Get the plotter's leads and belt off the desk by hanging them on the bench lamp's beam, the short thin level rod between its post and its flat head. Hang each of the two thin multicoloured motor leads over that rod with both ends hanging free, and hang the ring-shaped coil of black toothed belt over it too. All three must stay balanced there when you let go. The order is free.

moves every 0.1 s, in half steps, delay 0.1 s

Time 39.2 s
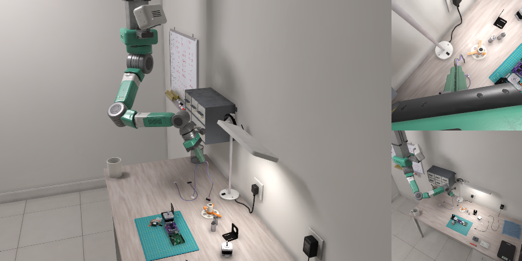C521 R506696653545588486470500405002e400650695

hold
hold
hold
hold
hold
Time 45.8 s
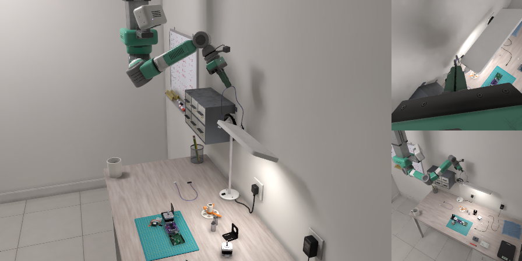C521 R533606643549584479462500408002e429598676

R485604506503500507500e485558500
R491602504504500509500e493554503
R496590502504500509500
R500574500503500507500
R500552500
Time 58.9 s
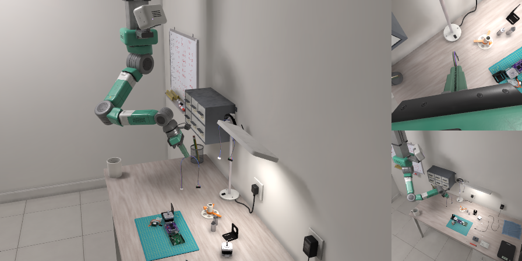C521 R487692662547588496492500400002e382650703

R504412498500508496500
R505398496498510496500e497472479
R505390498498510495500
R505388498499510494500
R507384497499512494500
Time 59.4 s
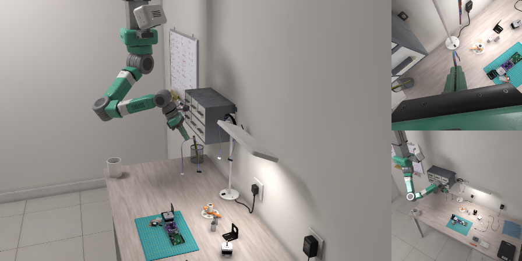C521 R488665662551586491483499401002e381641697

R509386496499512494500
R507388497499510494500
R507386497499510494500
R507386497499510494500
R509386496499510494500e517442470
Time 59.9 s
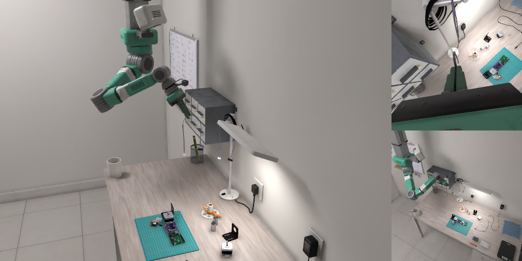C521 R490635661554583485473499404002e383626688

R509388496498510495500e518440472
R512390497498510495500e519434474
R514392496500510496500e526432475
R517396495500510496500e531428477
R525404491499508498500
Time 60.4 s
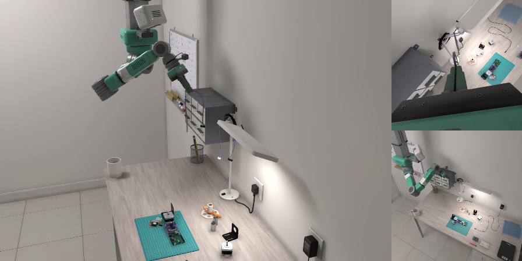C521 R493606660556581479465500406002e390608681

R531416491500506500500
R541424488
R550438484501502502500
R558446483
R566454482501502502500
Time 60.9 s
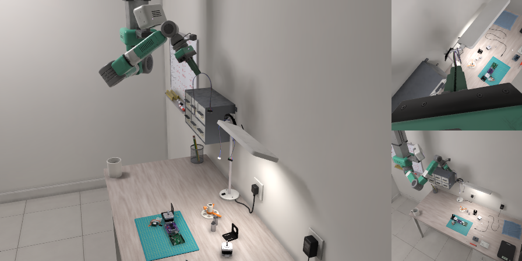C521 R504587657554582478462500407002e403591677

R572462479500502504500
R575470478
R572480479
R564490481500500500500
R556498484
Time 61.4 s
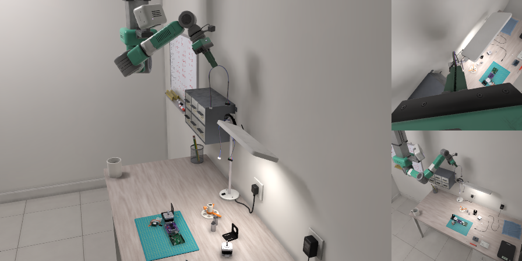C521 R522580652551583479461500408002e422580677

R546502486
R535502489
R523502492
R513502494e512506501
Re511506500
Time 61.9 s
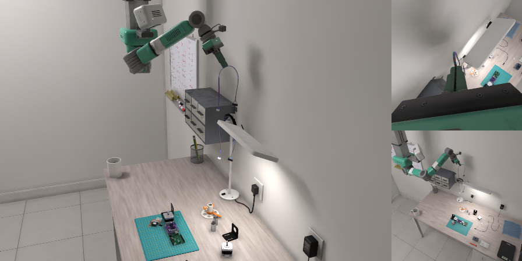C521 R531580649552583478461500408002e430579678

hold
R500500500
hold
hold
hold
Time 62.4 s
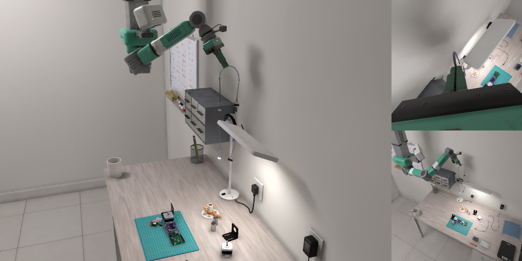C521 R531580649552583478461500408002e430579678

hold
hold
hold
hold
R504516498
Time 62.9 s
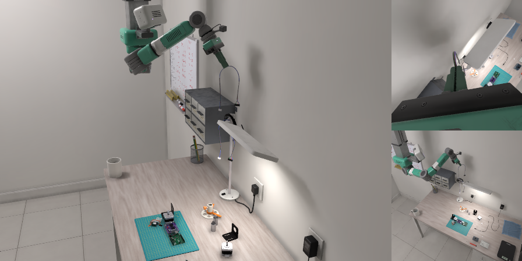C521 R531581649552583478461500408002e430579678

R507532497
R509546496
R509552496
R509560496
R508564499
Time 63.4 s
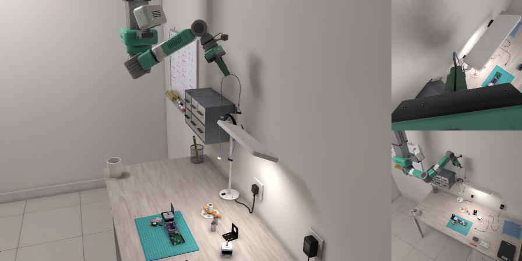C521 R533592648551583478461500408002e429586677

R505570498501500502500
R500578500502500504500
R496588502502500505500
R493600503504500509500
R495602502504500509500e496552500
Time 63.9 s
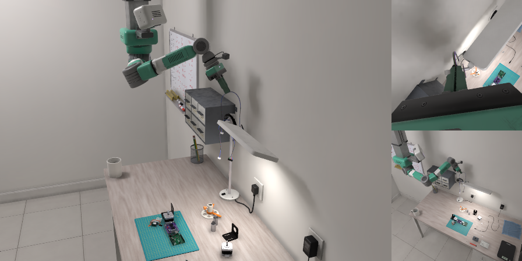C521 R533614648548585480461500408002e427597676

R498600501504500509500e501554502
R500588500503500507500
R500574500503500507500
R500550500
R500536500501500502500
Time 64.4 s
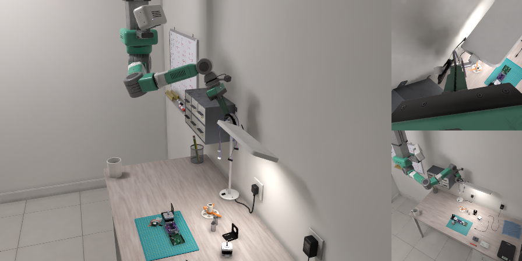C521 R533636648542589483461500408002e427608676

R498526501
R500522500
R500514500
hold
hold
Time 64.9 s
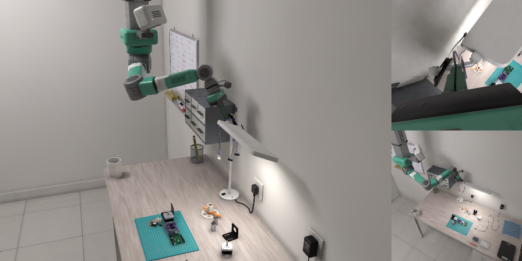C521 R533640648542589482461500408002e426610677

hold
hold
R500502500500500500511
hold
hold
hold
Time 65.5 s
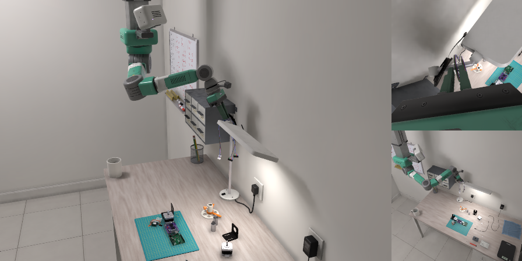C521 R533640648542589482461500408013e426610677

R498490501
R496474502499500498500
R490456502498500495500
R481446506496500491500
R466452513494500485500
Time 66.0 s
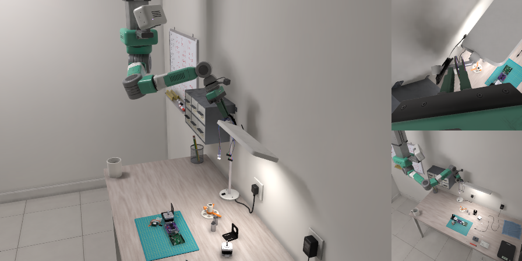C521 R531634649545587481461500408013e423607676

R450464520491500480500
R445478524490500478500
R454486520494500481500
R473492512497500488500
R487496506498500495500
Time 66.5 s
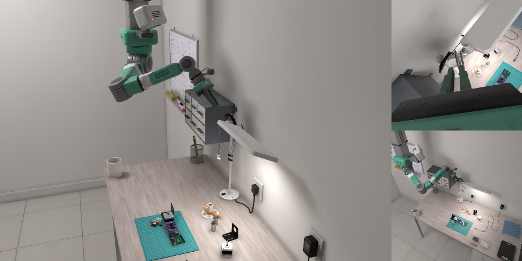C521 R520626654558577475461500408013e405614678

hold
hold
hold
hold
hold
R487500506500500500540
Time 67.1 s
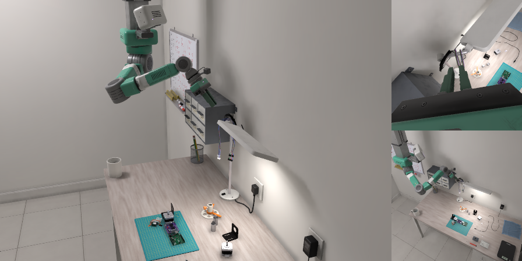C521 R519626654559576475461500408013e405614678

R470498511500500500540
R450498520500500500540
R439496525500500500540
R432496528501500502529
R433494527
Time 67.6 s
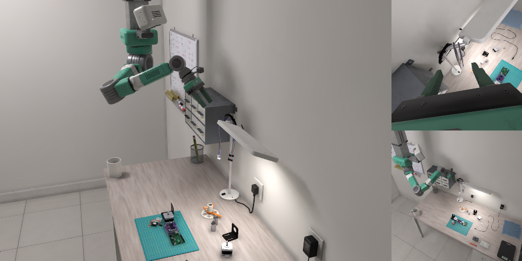C521 R508625659559576474461499408087e393616682

R445496524e454516520
R460498518
R480500509
hold
R498500501
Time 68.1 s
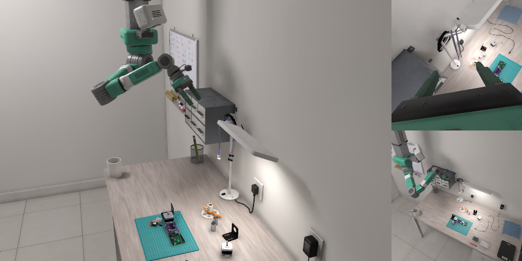C521 R497625663559577475461499408088e386618685

hold
hold
hold
hold
hold
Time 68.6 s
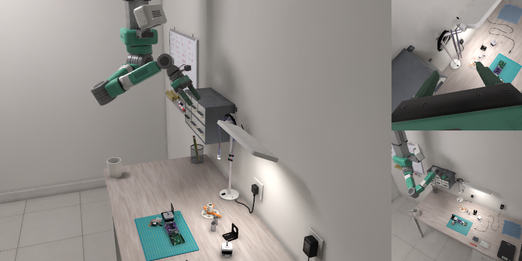C521 R497625663559577475461500408088e385618685

hold
hold
hold
hold
hold
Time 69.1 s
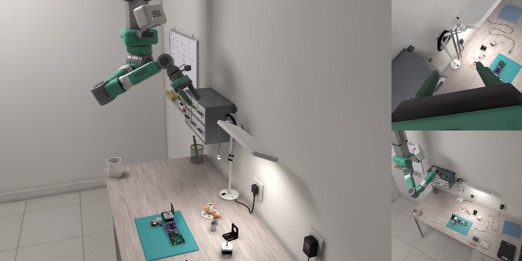C521 R497625663559577475461500408088e385618685

done
